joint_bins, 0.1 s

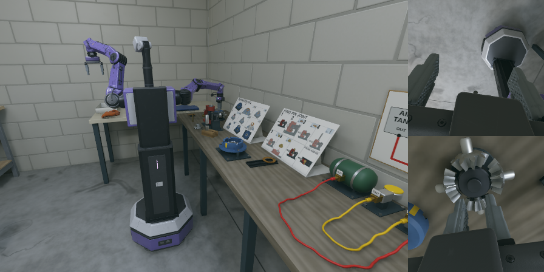R joints 107 25 -63 45 82 -94 91, 484 -678 115, -1 0 -100, -82 58 1, 26. L joints 162 -16 -53 75 74 -133 6, 416 396 484, 0 0 -100, 0 -100 0, 94. Torso joints 700. Base. Camera -1439 24 556, 91 -25 -34, -27 -96 -1

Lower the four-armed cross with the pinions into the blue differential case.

125 129 130 128 128 131 126 70 128 128 128 128 128 128 128 255 128 128 128 128
